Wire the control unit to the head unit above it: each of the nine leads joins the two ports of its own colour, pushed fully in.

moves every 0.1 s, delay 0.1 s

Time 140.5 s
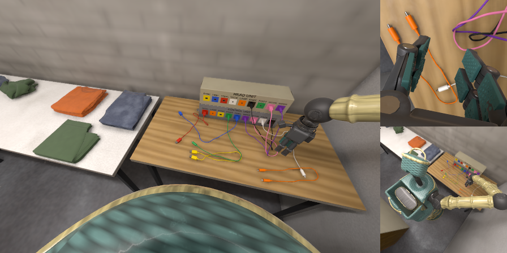C549 R609637335499600501562499579048e658504255

R482534452499467501500e512516494
R484536457499468501500e510517502
R487537464499472500500e507518510
R492531478499483500500
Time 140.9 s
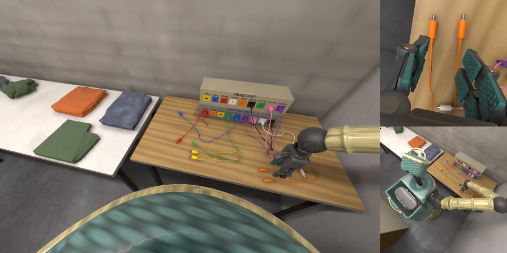C549 R602653316499600500517500598048e663511253

R496522490500494500500
R498510497500499500500
hold
hold
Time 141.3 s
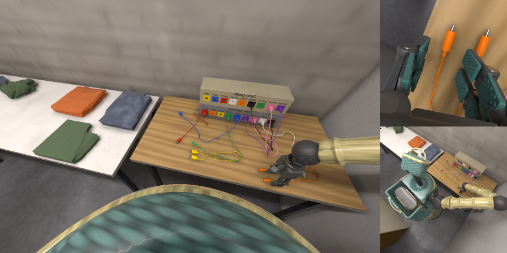C549 R600661311499600500507500600048e664516258

hold
hold
R500501501500500500476
R500504501
R501508501500500499500
